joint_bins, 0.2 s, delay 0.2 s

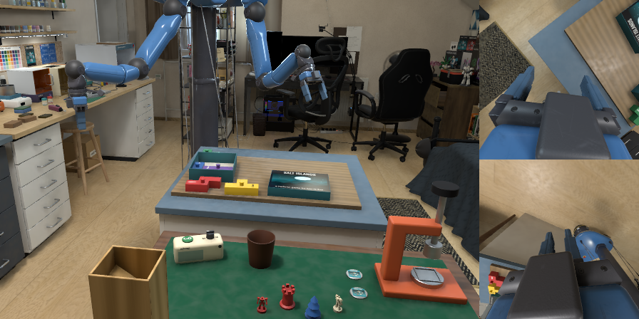R joints 59 39 62 0 -100 27, 380 -709 180, 0 -1 -100, -100 -8 0, 24. L joints 10 11 117 0 -99 0, 563 303 268, 49 9 -87, 18 -98 0, 94. Torso joints 776. Base. Camera 2069 -796 592, -85 40 -33, 42 91 2

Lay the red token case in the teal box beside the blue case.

128 128 127 128 129 128 64 128 128 128 128 128 128 255 128 115 103 125
